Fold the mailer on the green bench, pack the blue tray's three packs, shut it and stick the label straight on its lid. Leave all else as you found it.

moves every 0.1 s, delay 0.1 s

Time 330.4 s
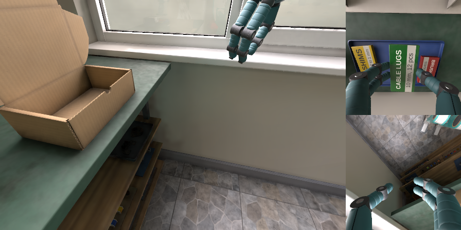C538 R542521335490599510426499433043t500469646i512530647m488529647e616464300 L340534241492600502471500404051t500534646i512466647m488466647e377445179 E473538

hold
hold
hold
L499500501
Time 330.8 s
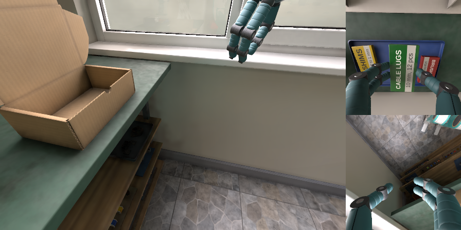C538 R542521335490599510426499433043t500469646i512530647m488529647e616464300 L340534241492600502471500404051t500534645i512466647m488466647e377445179 E473538

hold
hold
hold
L501472498501500503500
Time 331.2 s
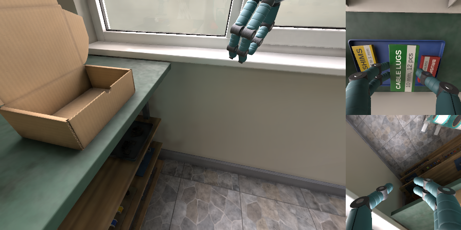C538 R542521335490599510426499433043t500469646i512530647m488529647e616464300 L340534241492600502471500404051t500534645i512466647m488466647e377445180 E473538

L502445497503500506500
L504432497504500507500
L506435498504500506500
L510436501505500507500
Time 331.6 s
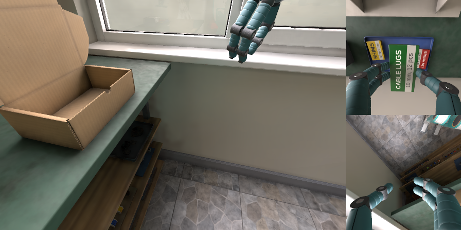C538 R542521335490599510426499433043t500469646i512530647m488529647e616464300 L341512240484598507471502404051t500534645i512465647m488466647e380440171 E473538

L516438504505500507500
L526443509506501507500
L535448515506501506500
L542455519506500506500
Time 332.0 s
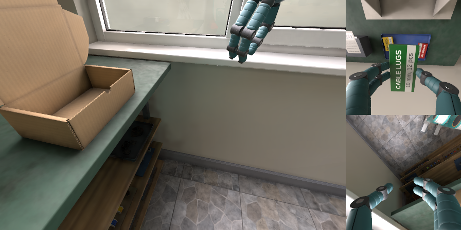C538 R542521335490599510426499433043t500469646i512530647m488529647e616464300 L349486242474595515470507405051t500534645i512466647m488466647e384436162 E473538

L547463523506500505500
L552476526506501502500
L556487528506501499500
L558494529506501497500e498490523
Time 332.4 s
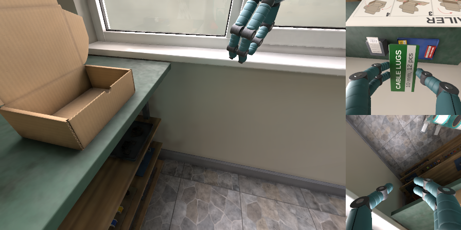C538 R542521335490599510426499433043t500469646i512530647m488529647e616464300 L370472253469592524469514406051t500534645i512466647m488466647e384433164 E473538

L558496530506501496500
L557496531506501495500
L556498531505501494500
L556500532504501494500
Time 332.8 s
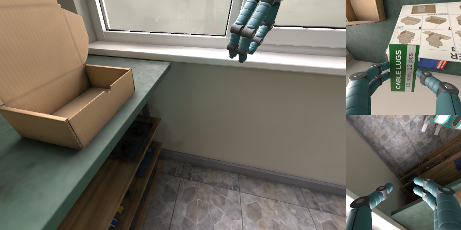C538 R542520335490599510426499433043t500469646i512530647m488529647e616463300 L396470266474591532469524408051t500534645i512466647m488466647e382428176 E473538

L556503532502501494500e504487547
L556511530500500493500e509488550
L555517527498500493500
L553526526497500493500
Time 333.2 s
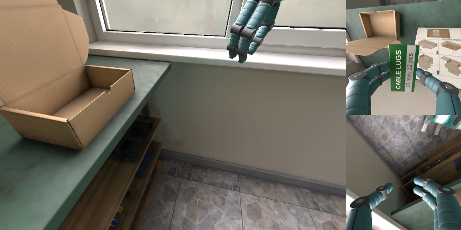C538 R542521335490599510426500433043t500469646i512530647m488529647e616463300 L420473279483593534471528408051t500534645i512466647m488466647e385424196 E473538

L550530528497501493500
L542535532497501492500e515510549
L534538537496500492500
L523540543494500494500
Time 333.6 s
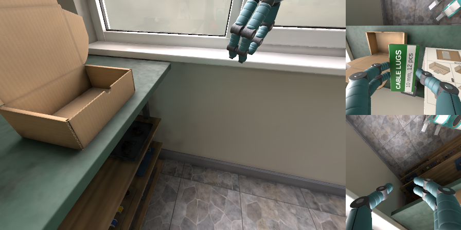C538 R542521335490599510426500433043t500469646i512530647m488529647e616463300 L440487292493596529473526407051t500534645i512466647m488466647e391426219 E473538

L515542548492500497500
L510543550492500498500
L508544549492500498500
L505547546492500499500e536533541
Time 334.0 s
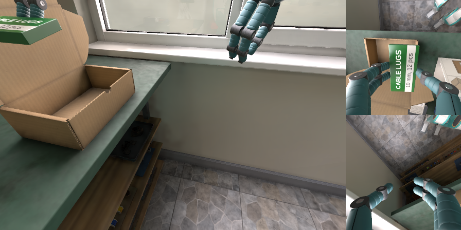C538 R542521335490599510426499433043t500469646i512530647m488529647e616464300 L447505312498599516475515405051t500534645i512466647m488466647e401437241 E473538

L503549543492500502500e542534539
L499552537493499506500e546536534
L495557529495499510500e546539528
L494559517498500508500t500491498i500506498e533538516
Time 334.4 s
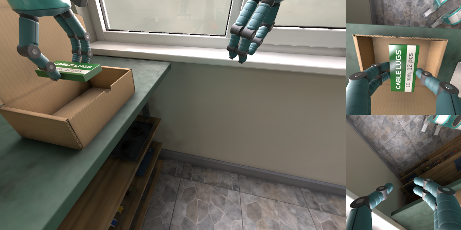C538 R542521335490599510426500433043t500469646i512530647m488529647e616464300 L449527329493600504476502403051t500534645i512465647m488466647e419452258 E473538

L495561505e518538507
L496546500
L498527500t500493499i500505499m500506499
L499511500t500498500i500502500m500502500
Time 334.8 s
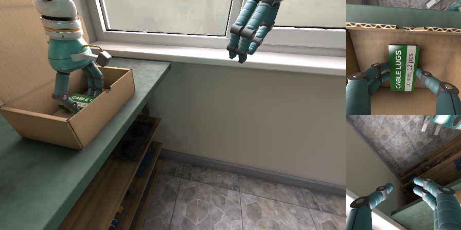C538 R542521335490599510426499433043t500469646i512530647m488529647e617463300 L447549331488599503475500403051t500534645i512466646m488466647e430467262 E473538

Lt500501500i500499500m500499500
L499503499t500502500i500497501m500498500
Lt500503500i500496501m500496500
Lt500504500i500494501m500495500
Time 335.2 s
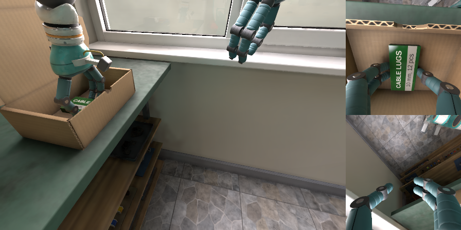C538 R542521335490599510426499433043t500469646i512530647m488529647e616464300 L447550332488599504475501403054t500537646i512465645m488465647e430469262 E473538

Lt500509500i500489501m500492500
Lt500507500i500487501m500494500
Lt500504500i500487502
Li500487502
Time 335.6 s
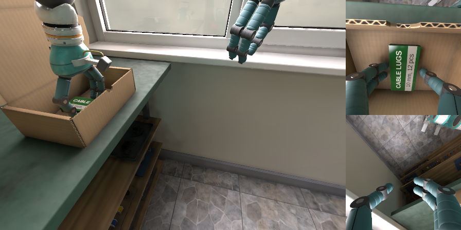C538 R542521335490599510426499433043t500469646i512530647m488529647e616464301 L447550332489599504475501403068t500544646i512461645m488458647e429469262 E473538

Li500487501
Li500487501
Li500487501
Li500487501
hold
L500499500498500501500i500487500
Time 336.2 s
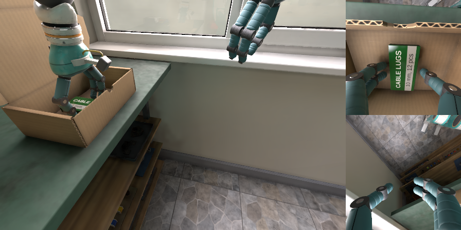C538 R542521335490599510426499433043t500469646i512530647m488529647e616464301 L447550332489599505475502403070t500544646i512456647m488457647e429469262 E473538

L500477503
L502451505498499500500t500505500i500488499m500495500
L503436498500498497500t500514500i500492499m500486500e486460496
L505439486502498494500t500520500i500489500m500479500e471458487
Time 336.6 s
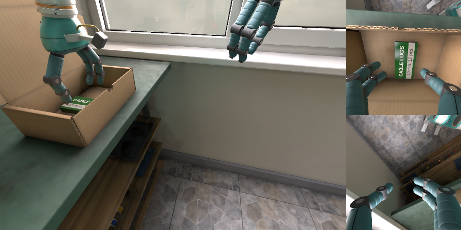C538 R542521335490599510426499433043t500469646i512530647m488529647e616463300 L448536333489599503476500403081t500546646i512443647m488455647e429463262 E473538

L501444474505496493500i500494500e457460476
L499449466508492493500t500510499e453462467
L496452460509488495500e455463461
L494454455508485496500t500502500e461464459
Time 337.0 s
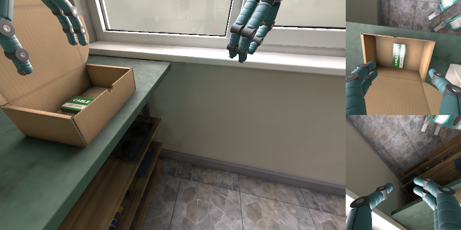C538 R542521335490599510426499433043t500469646i512530647m488529647e617463300 L449513321498599512485512402112t500565646i512435646m488436647e413446253 E473538

L491456452508483497500
L489458450508482498500
L486461450508481499500
L482464450507479499500
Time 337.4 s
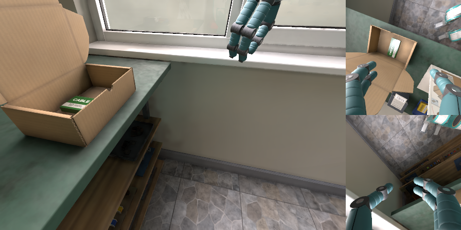C538 R542520335490599510426499433043t500469646i512530647m488529647e617463300 L444493301497597525510525404113t500566646i512435646m488436647e397431234 E473538

L473467453505478499500
L464469457505478500500e483485444
L457472461504479500500e486490443
L454475463504480500500
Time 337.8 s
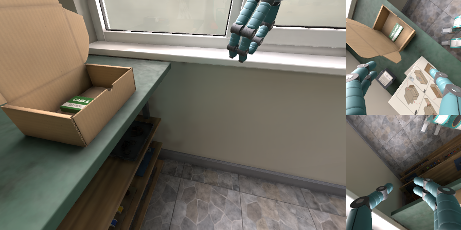C538 R542520335490599510426499433043t500469646i512530647m488529647e616463300 L432479282488594532539534414113t500566646i512435646m488436647e388423211 E473538

L451480465504480500500
L449485465504480500500
L449489464503480501500
L450495462502481501500
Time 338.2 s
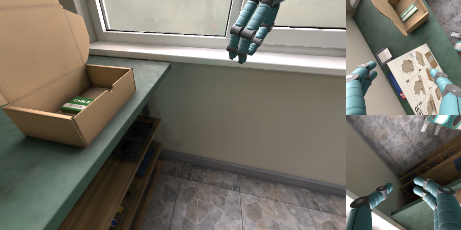C538 R542521335490599510426499433043t500469646i512530647m488529647e616464300 L410471266480592533562538432113t500566646i512435646m488436647e384425186 E473538

L450499462501482500500
L449501462500483500500
L448502463499484501500
L448503464498484501500
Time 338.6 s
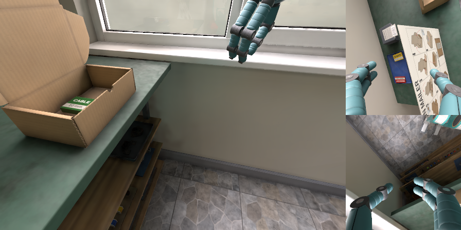C538 R542521335490599510426499433043t500469646i512530647m488529647e616464300 L388471250471592528578539451113t500566646i512435646m488436647e384431165 E473538

L447504466498483500500
L446505469498483500500
L444509472497488498500e504508487
L443514476496493497500e501507493
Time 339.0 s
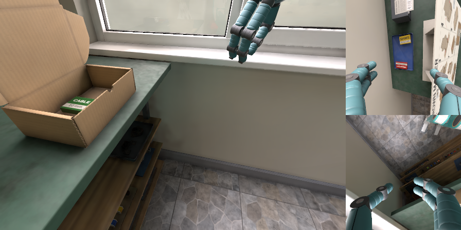C538 R542521335490599510426499433043t500469646i512530647m488529647e616464300 L364473235467593518588538470113t500566646i512435646m488436647e388435152 E473538

L444521480496497496500
L446528482496499495500
L449537484496500495500
L453542488496500495500
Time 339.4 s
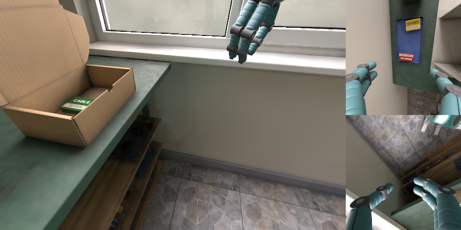C538 R542521335490599510426499433043t500469646i512530647m488529647e616464300 L340483226473596511592529472113t500566646i512435646m488436647e387437151 E473538

L463549492495500494500
L473556496494500492500
L483561500493499491500
L490563502492499490500
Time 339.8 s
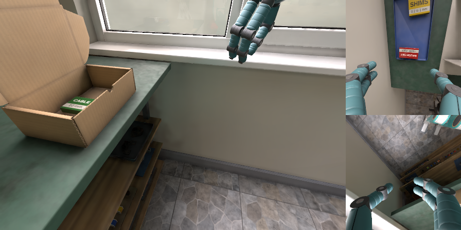C538 R542521335490599510426499433043t500469646i512530647m488529647e616464300 L326505223484599503594516470113t500566646i512435646m488436647e383437161 E473538

L495564502492500490500
L498561501493500491500
L499540501495500494500e494517529
L500515501e498505514
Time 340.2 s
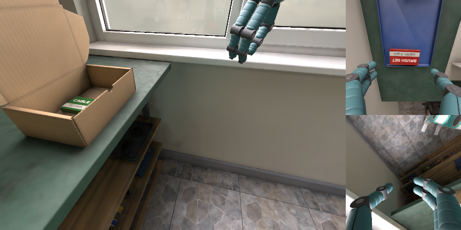C538 R542521335490599510426499433043t500469646i512530647m488529647e616464300 L324532223498600491595499470113t500566646i512435646m488436647e377445179 E473538

hold
hold
L503512498505499503500t500503500i500497500m500497500
L506525498509499505500i500496500m500496500
